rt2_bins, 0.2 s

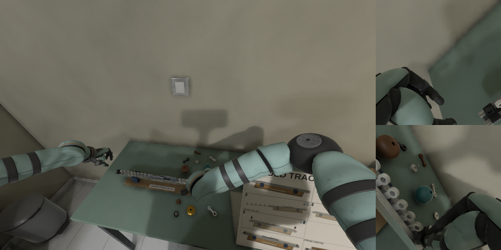R 447 -27 83, 7 -29 -95, 100 -3 9, 0, tips 13 34 104, 14 45 105, 6 37 56. L 458 478 114, 0 0 -100, -99 -13 0, 13, tips 12 -21 104, 13 -58 105, 5 -36 62. Base. Head 10 31. Camera 137 18 627, 79 14 -59, 16 -99 -2

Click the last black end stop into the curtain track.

0 129 128 128 127 132 119 255 128 128 128 128 128 128 128 128 128 128 128 128 128 128 128 213 128 128 128 128 128 128 128 128 128 128 128 128 128 128
